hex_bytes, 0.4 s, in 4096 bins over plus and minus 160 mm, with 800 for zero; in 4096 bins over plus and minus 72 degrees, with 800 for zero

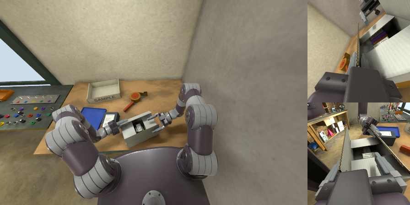R -17 719 329, -89 30 -34, -38 -8 92, 94. L -212 731 365, 79 18 58, 19 83 -52, 12. Base. Camera 868, 0 80 60, 100 0 0

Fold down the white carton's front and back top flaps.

9DB97B8748087B16A60007FF8017F8800800800EAE800800800
